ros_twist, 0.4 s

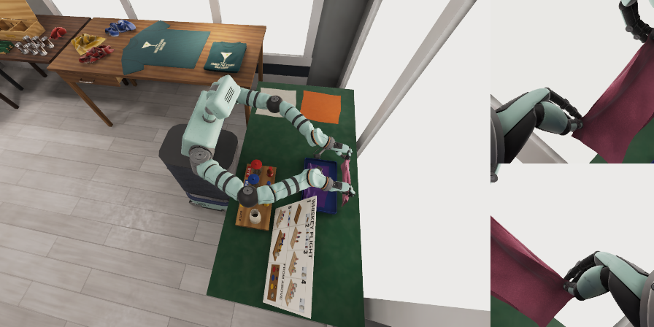R 836 -240 153, 55 -5 -84, 83 -8 55, 0, tips 13 37 102, 18 48 105, 3 48 104. L 835 -46 151, 54 -4 -84, -84 8 -54, 0, tips 14 -34 105, 18 -45 105, 2 -38 105. Base. Camera 517 -686 1129, -16 46 -87, 98 21 -6

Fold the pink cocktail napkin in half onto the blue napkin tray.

right_twist: {linear: {x: 0.001, y: 0.001, z: -0.005}, angular: {x: 0.00, y: 0.00, z: 0.00}}
right_gripper: {position: 0.000}
right_thumb: {thumb_x: 0.000, thumb_y: 0.000, thumb_z: 0.000}
right_index: {index_x: 0.000, index_y: 0.000, index_z: 0.000}
right_middle: {middle_x: 0.000, middle_y: 0.000, middle_z: 0.000}
left_twist: {linear: {x: 0.003, y: 0.002, z: -0.005}, angular: {x: 0.00, y: 0.00, z: 0.00}}
left_gripper: {position: 0.000}
left_thumb: {thumb_x: 0.000, thumb_y: 0.000, thumb_z: 0.000}
left_index: {index_x: 0.000, index_y: 0.000, index_z: 0.000}
left_middle: {middle_x: 0.000, middle_y: 0.000, middle_z: 0.000}
cmd_vel: {linear: {x: 0.000, y: 0.000}, angular: {z: 0.000}}
